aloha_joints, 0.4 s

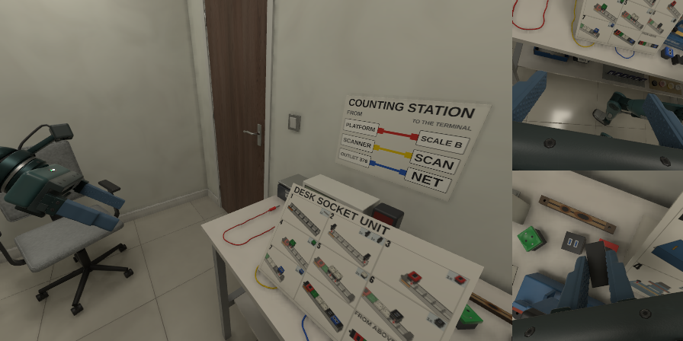R joints 45 132 -73 103 -60 39 -9, 236 -671 226, 42 -20 -89, -41 -91 1, 20. L joints 58 58 -27 102 -68 90 -17, 456 224 342, 15 -74 -66, -89 -40 24, 110. Torso joints 402. Base. Camera 122 -9 564, 91 -8 -41, -9 -100 0
[1.020, 1.007, -0.472, 1.780, -1.186, 1.562, -0.298, 1.00, 0.777, 2.312, -1.272, 1.789, -1.052, 0.686, -0.154, 0.18, 0.402, 0.000, 0.000, 0.000]

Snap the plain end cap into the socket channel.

[1.019, 1.007, -0.472, 1.780, -1.187, 1.562, -0.298, 1.00, 0.776, 2.312, -1.270, 1.790, -1.053, 0.687, -0.153, 0.13, 0.402, -0.118, 0.000, -0.094]
